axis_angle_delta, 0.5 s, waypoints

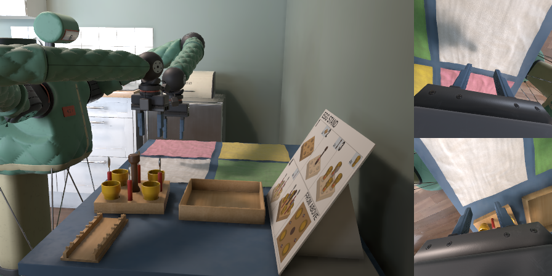R 602 -299 159, 0 2 -100, 100 -6 0, 51. L 607 -80 103, 0 -5 -100, -99 -12 0, 50. Base. Camera 1048 -1465 419, -21 95 -22, 97 22 2

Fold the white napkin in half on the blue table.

right position: 2.7 1.9 -2.6; rotation: -0.12 -0.04 0.99 10.1
left position: 0.0 -0.2 -0.1; rotation: 1.00 0.04 0.00 2.9
base: 0.0 0.0 0.0
